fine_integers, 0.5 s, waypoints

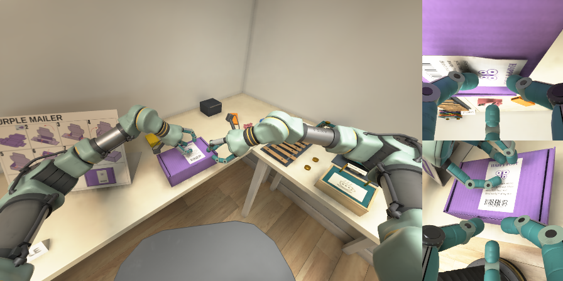R 489 -66 134, 33 70 -64, 16 -70 -69, 24, tips 0 -20 146, 18 9 146, -18 10 147. L 590 29 90, 30 -54 -79, 59 75 -30, 38, tips 0 26 146, 25 -12 146, -24 -14 147. Base. Head -7 40. Camera 108 -11 515, 76 -9 -65, -12 -99 0
48854,-6616,13361,-23046,-219,-4707,2383,0,-1970,14617,1766,923,14610,-1771,955,14677,58967,2896,8981,7302,24953,-6353,3821,0,2631,14629,2468,-1240,14649,-2365,-1378,14693,0,0,0,-1217,7002

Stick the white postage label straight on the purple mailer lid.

49093,-8832,14533,-23051,-239,-4664,2415,0,-1899,14609,1772,939,14607,-1743,954,14679,58992,2945,8306,7278,25054,-6396,4742,0,3736,14929,2764,-1442,14748,-2377,-1366,14713,20,-4,0,-1222,7001
